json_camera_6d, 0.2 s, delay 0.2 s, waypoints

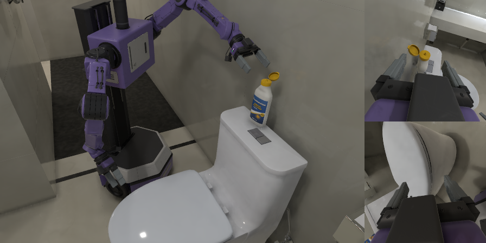R -300 287 1189, 53 85 6, -56 29 78, 94. L 301 -222 1024, 48 80 -36, -85 31 -43, 94. Camera 1428, 1 -80 -60
{"right": {"position": [-0.300, 0.287, 1.189], "rotation": [-0.642, 0.449, -0.622, -0.555, 0.288, 0.780], "gripper": 0.094}, "left": {"position": [0.301, -0.222, 1.024], "rotation": [0.229, -0.508, -0.831, -0.849, 0.313, -0.425], "gripper": 0.094}}

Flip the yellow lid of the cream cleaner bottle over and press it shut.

{"right": {"position": [-0.300, 0.288, 1.189], "rotation": [-0.641, 0.439, -0.630, -0.565, 0.285, 0.774], "gripper": 0.094}, "left": {"position": [0.326, -0.156, 1.025], "rotation": [0.226, -0.506, -0.832, -0.852, 0.312, -0.421], "gripper": 0.094}}
